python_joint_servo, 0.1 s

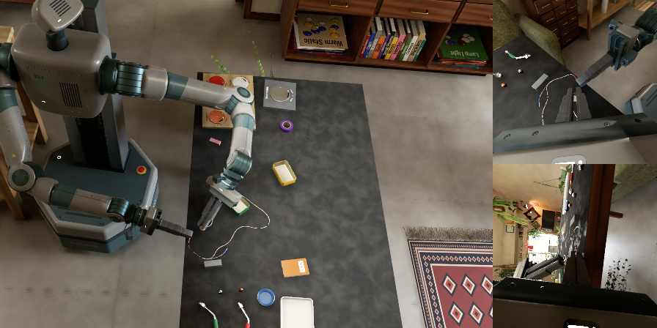R joints 55 -20 -89 64 -124 12 89, 471 524 19, 8 97 -24, -2 -24 -97, 1. L joints -42 60 51 113 -85 66 -36, 440 569 53, 59 -36 -72, -53 -85 -1, 7. Torso joints 562. Camera 1326 644 1734, -57 2 -82, -11 99 11
right.servo_j([0.968, -0.354, -1.553, 1.122, -2.165, 0.202, 1.558])
right.gripper.move(0.001)
left.servo_j([-0.727, 1.039, 0.888, 1.979, -1.481, 1.148, -0.622])
left.gripper.move(0.007)
torso.move(0.562)

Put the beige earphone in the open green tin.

right.servo_j([0.968, -0.354, -1.552, 1.123, -2.168, 0.204, 1.561])
right.gripper.move(0.000)
left.servo_j([-0.776, 1.009, 1.003, 2.034, -1.524, 1.175, -0.497])
left.gripper.move(0.006)
